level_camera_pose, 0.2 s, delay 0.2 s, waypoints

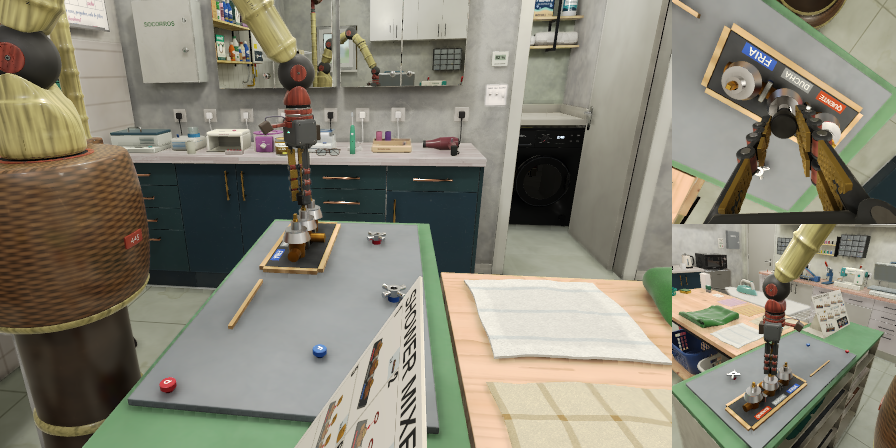R -85 279 1022, 1 100 -1, -44 1 90, 31. Base. Camera 1307, -1 33 94, 100 2 0
R479570505501600499456501590031 B500500500

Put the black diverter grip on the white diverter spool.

R479570505501600499438501578022
